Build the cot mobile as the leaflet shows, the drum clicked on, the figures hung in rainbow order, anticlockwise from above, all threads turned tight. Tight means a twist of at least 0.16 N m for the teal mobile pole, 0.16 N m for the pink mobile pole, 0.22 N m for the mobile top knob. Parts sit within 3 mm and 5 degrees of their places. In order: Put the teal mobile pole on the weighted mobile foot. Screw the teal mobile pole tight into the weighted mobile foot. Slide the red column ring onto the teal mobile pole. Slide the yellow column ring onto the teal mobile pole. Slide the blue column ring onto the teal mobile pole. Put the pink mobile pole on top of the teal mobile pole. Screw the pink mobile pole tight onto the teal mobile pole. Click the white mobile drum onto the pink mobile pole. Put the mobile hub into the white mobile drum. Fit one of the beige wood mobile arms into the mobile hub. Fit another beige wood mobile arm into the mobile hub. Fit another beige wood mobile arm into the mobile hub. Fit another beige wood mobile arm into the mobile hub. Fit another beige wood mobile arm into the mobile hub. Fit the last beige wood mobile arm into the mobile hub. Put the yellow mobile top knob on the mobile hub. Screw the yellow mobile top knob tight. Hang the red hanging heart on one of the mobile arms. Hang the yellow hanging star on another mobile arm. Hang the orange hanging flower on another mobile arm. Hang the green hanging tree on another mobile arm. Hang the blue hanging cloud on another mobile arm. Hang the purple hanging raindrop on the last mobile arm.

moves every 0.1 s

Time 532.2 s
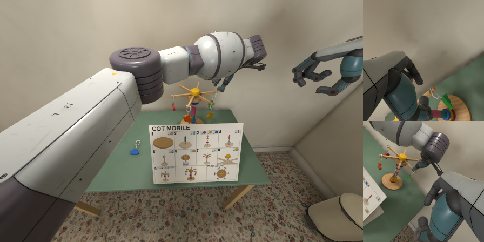C544 R608551342500600500457500590017t524532633i526584635m509554593e675537228 L550586410467594496520502402017t524468633i525416636m509446592e475534329 E498543

L457481482502513496500t500499500e421486510
L449486478501515495500
L445489476501518495500
L444492476500519495500e405503491
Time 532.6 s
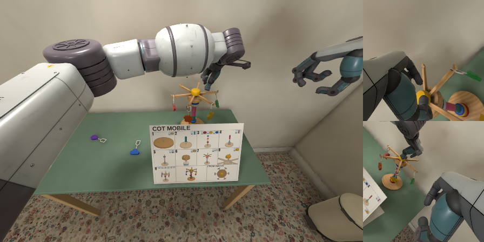C544 R608551342500600500457500590017t524532633i526584635m509554593e675537228 L531580402472596506497505400016t524467633i525416636m509446593e441530331 E498543

L444497476499520494500e407505484
L443500476498521493500e408510477
L443506477497522493500e412515471
L442512478497523493500e414520464
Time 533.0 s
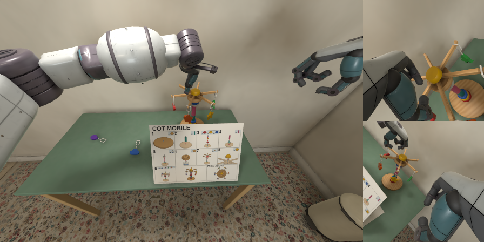C544 R608551342500600500457500590017t524532633i526584635m509554593e675537228 L511580393482598511472505404016t524467633i525416636m509446593e405533322 E498543

L444516480496523493500e422522460
L445521481495524493500e428523456
L447526484494524493500e438523456
L448531485494523493500e446523456
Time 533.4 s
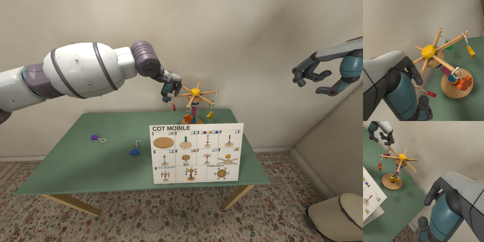C544 R608551342500600500457500590017t524532633i526584635m509554593e675537228 L488589385496600509440505420016t524467633i525416636m509446593e376542306 E498543

L451535488494523493500e455522459
L453537489493523494500
L454541491493522495500
L456542493493521496500
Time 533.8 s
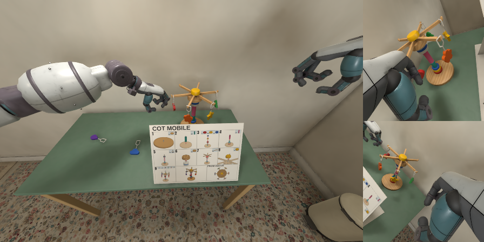C544 R608551341500600500457500590017t524532633i526584635m509554593e675537228 L469604380505600501419505442016t524467633i525416636m509446593e361550291 E498543

L458545494493521497500
L460546495493520497500
L461546496493519498500e500523494
L461547497493518498500e504521499
